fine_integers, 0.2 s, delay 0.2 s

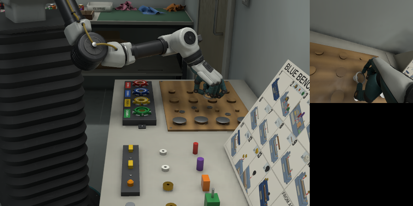R 430 -505 41, 5 14 -99, 54 -83 -9, 19, tips 17 23 106, 17 70 108, 6 44 68, -10 41 61, -21 40 55. Base. Camera -411 -1452 551, 50 77 -39, 84 -54 2
43036,-50543,4062,-28938,-8519,-1284,1876,1689,2315,10630,1685,7016,10754,635,4365,6836,-978,4092,6102,-2140,4022,5520,0,0,0

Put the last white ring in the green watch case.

33603,-48573,4006,-29978,-6276,145,1587,1672,2464,10550,1689,6687,10651,634,4366,6826,-989,4112,6143,-2107,4022,5518,4,-8,1
